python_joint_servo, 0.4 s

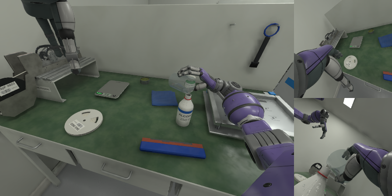R joints 53 48 14 55 141 -87 -88, 525 -422 205, 59 74 -32, 13 30 94, 68, tips 16 5 124, 21 88 125, 4 89 125, -12 85 122. L joints 150 17 -82 96 87 -98 79, 472 -34 385, 0 0 -100, -100 0 0, 96, tips 15 12 123, 21 -106 124, 4 -106 125, -13 -107 122. Torso joints 417. Camera 169 -43 465, 72 -40 -57, -49 -87 0
right.servo_j([0.917, 0.839, 0.251, 0.955, 2.467, -1.521, -1.537])
right.gripper.move(0.068)
right.move_thumb(0.016, 0.005, 0.124)
right.move_index(0.021, 0.088, 0.125)
right.move_middle(0.004, 0.089, 0.125)
right.move_ring(-0.012, 0.085, 0.122)
left.servo_j([2.626, 0.294, -1.427, 1.679, 1.522, -1.702, 1.380])
left.gripper.move(0.096)
left.move_thumb(0.015, 0.012, 0.123)
left.move_index(0.021, -0.106, 0.124)
left.move_middle(0.004, -0.106, 0.125)
left.move_ring(-0.013, -0.107, 0.122)
torso.move(0.417)

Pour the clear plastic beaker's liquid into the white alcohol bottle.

right.servo_j([0.919, 0.837, 0.253, 0.952, 2.468, -1.524, -1.542])
right.gripper.move(0.053)
right.move_thumb(0.016, 0.015, 0.124)
right.move_index(0.021, 0.083, 0.125)
right.move_middle(0.004, 0.086, 0.125)
right.move_ring(-0.012, 0.084, 0.122)
